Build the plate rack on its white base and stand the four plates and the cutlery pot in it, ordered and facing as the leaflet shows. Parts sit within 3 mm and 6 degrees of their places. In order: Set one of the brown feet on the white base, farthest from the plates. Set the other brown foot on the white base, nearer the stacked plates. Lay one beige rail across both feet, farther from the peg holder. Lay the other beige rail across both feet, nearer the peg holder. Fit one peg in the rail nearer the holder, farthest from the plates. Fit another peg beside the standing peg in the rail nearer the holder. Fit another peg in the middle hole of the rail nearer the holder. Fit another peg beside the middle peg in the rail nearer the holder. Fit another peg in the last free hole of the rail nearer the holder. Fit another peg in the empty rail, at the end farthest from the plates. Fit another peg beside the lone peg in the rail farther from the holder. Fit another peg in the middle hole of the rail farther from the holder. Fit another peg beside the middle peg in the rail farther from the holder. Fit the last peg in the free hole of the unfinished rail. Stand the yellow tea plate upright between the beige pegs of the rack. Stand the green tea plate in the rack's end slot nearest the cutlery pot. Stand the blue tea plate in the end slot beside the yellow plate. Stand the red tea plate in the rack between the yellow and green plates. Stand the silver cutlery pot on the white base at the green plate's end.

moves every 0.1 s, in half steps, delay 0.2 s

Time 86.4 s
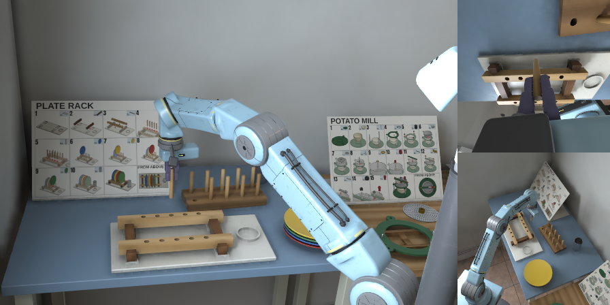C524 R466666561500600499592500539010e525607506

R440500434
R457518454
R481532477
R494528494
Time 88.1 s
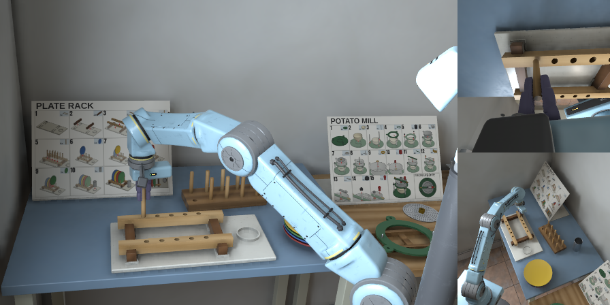C524 R455674547500600499592500539010e518609498

R502510499
R503510498
R505508497
R503506498
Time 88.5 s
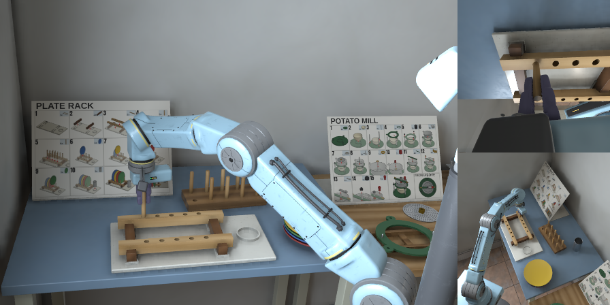C524 R455676547500600499592500539010e518609498

hold
hold
R500500500500500500500
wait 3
R500500500500500500514
R500500500500500500511
hold
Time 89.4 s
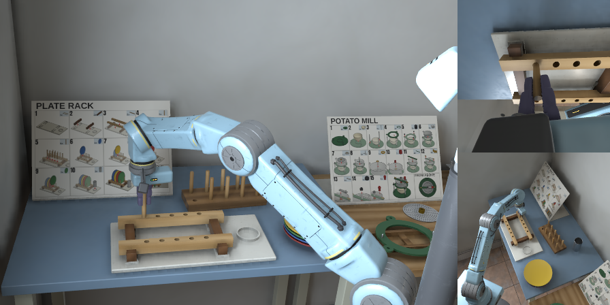C524 R455676547499600499592501539010e519609498

hold
R500494500
R499476498499500498500
R500454500
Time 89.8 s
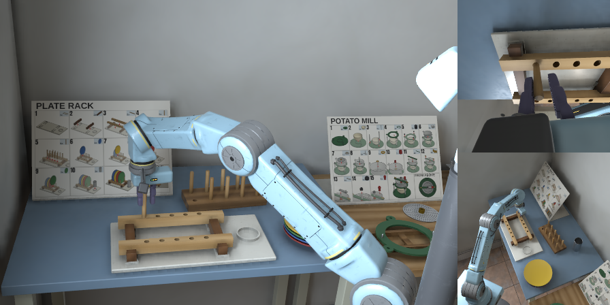C524 R455676547499600499592501539021e519608498

R509432506
R523424521
R546452544
R566488565
